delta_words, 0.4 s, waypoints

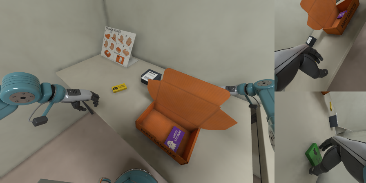R 537 477 422, 19 85 48, -93 0 37, 76, tips 15 1 125, 21 92 125, 4 92 125. L -227 368 246, -8 99 13, -83 1 -56, 34, tips 15 -22 124, 21 -72 125, 4 -72 125. Base. Head 5 47. Camera 501, 0 73 68, 100 0 0

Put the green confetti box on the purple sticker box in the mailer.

R down 8 tipaway 0 close 7t500505500i500495500m500494500 L right 0t499501500i500500500m500499500 B500500500
